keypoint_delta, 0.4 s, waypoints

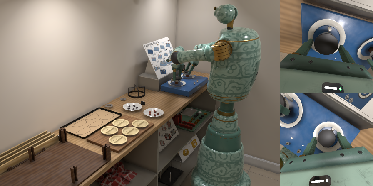R 414 735 2373, -43 90 -9, -21 0 98, 67. L 299 734 2202, -2 100 -1, 55 1 83, 87. Base. Camera 1706, 0 37 93, 100 0 0

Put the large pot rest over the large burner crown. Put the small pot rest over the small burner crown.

R496453516487502555516501478 L470458479475500472510501546 B500500500
